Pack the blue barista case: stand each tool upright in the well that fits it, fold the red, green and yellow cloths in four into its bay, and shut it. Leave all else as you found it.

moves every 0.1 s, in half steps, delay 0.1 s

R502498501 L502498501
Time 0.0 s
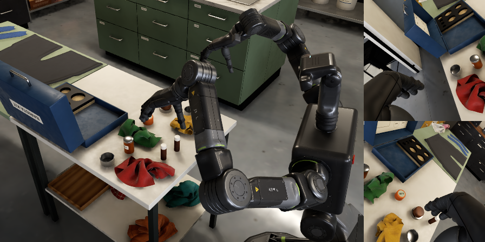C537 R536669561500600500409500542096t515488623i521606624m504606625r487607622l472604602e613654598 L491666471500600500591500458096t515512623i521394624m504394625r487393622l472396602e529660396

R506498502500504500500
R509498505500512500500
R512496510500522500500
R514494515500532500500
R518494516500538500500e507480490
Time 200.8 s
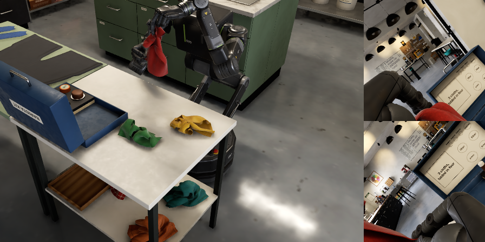C537 R462696625541503409409500459000t516542625i524548625m506548626r490540561l479540555e443758720 L474654605450582472572557540000t514465625i524451625m507449626r490457556l478458551e553694609

Rl500501498
Rr500501498l500501498
Rt505541475l500501498
Rr500501498
R497492503505498506500r499501499l500501499 L501500502
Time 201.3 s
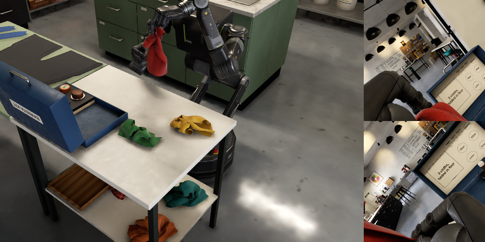C537 R462696625541503409409500459000t516542625i525548625m506545625r491541558l478541552e443758720 L474654605450582472572557540000t514465625i524451625m507449626r490457556l478458551e553694609

R493486504507496510500r499501499
R486480504514492517500r499502499 L504502501
R484476504517488520500m497483488 L504504499
R482470505521486523500 L506504500
R481470507520486525500 L506504500
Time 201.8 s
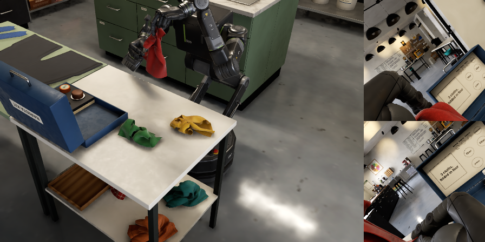C537 R459692626546518413412494453000t516543625i525548625m506544624r490543556l478542551e435750719 L475655605450582472572557540000t514465625i524451625m507449626r490457556l478458551e554695609

R481468507520486525500 L506504500
R482470505520488525500e449430498 L504506499
R482470505520488525500 L504504499
R482470505520486525500 L506504500
R482470505520486525500 L506504500
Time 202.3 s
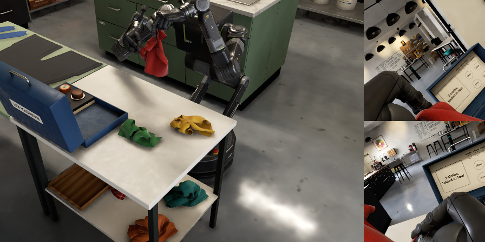C537 R454686627549543424421485441000t517543625i525548625m506544624r490543556l478542551e421733717 L476657604450582472572557540000t514465625i524451625m507449626r490457556l478458551e555697609

R484470504520488525500 L506504500
R489468503517490528500 L505504497
R491466504514492531500 L505502497502500499500
R493464504511494532500 L504502499503500497500
R493464502509496532500 L506502500
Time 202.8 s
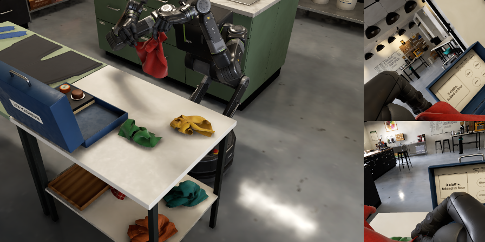C537 R450680628542565436431477431000t517543624i525548625m506544624r490543556l478542551e415717715 L477658603451583473572556541000t514465625i524451625m507449626r490457556l478458551e556698608

R493466502509496532500 L504504499501500496500
R493466502511494532500 L504504499501500496500
R493466502512494531500 L504502499501500496500
R493464502509494532500 L504502499
R493466502509494532500 L504502499501500496500
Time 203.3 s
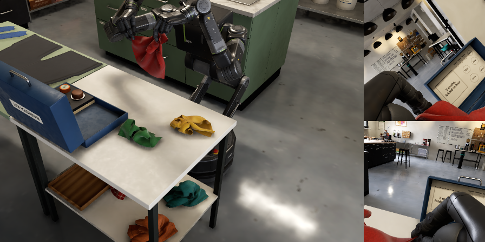C537 R448672628524580445443466426000t517543624i525548625m506544624r490543556l478542551e414702712 L478660603453584474574554541000t514465625i524451625m507449626r490457556l478458551e557698608

R493466502509496532500 L504504499
R493468502511496532500 L504502499503500497500
R495468503509494532500 L504504499
R495472503509496526500 L504502499501500498500
R495478503507498519500 L504502501501500498500
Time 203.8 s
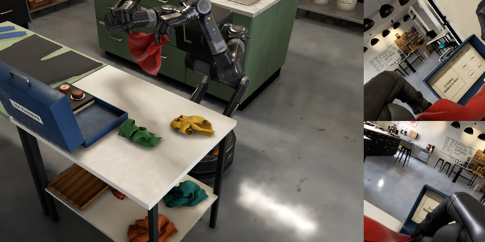C537 R445664629503588453457458420000t517543624i525548625m506544624r490543556l478542551e415690710 L479661602455586475575551542000t514465625i524451625m507449626r490457556l478458551e557698608

R499488502503498511500
hold
hold
hold
hold
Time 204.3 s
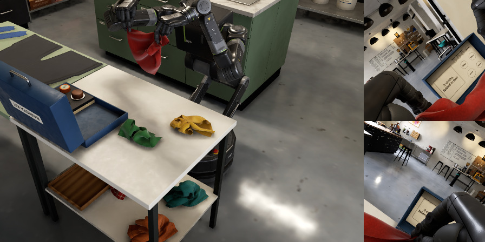C537 R444663629497589455461458418000t517543624i525548625m506544624r490543556l478542551e416686710 L479662602456586475575550543000t514465625i524451625m507449626r490457556l478458551e557698608

hold
hold
hold
hold
hold
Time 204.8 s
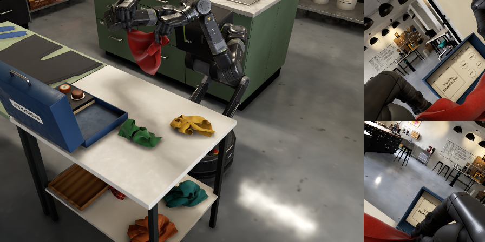C537 R444663629497589455460458419000t517543624i525548625m506544624r490543556l478542551e416686710 L479662602456586475575550543000t514465625i524451625m507449626r490457556l478458551e557698608

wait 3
Lt506462481i493517491m497518488
Lt503484494i499499499m499500496r500500503l500500502
Lt501511500i500479501m499479499r500502504l501503505
Lt500522500i499472500m499474499r500503508l501503507
Lt500526501i499475499m499475500
Lt500514500m500489500r500501505l500500504
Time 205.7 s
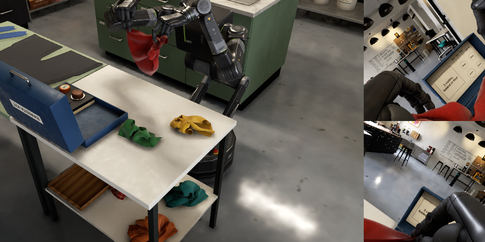C537 R444663629498589455460458419000t517543624i525548625m506544624r490543556l478542551e416686710 L479662602456586475575550543026t515473624i525433626m506431625r490459561l478461556e557698608

Lt500504500i499496500
hold
Lm500501500
hold
hold
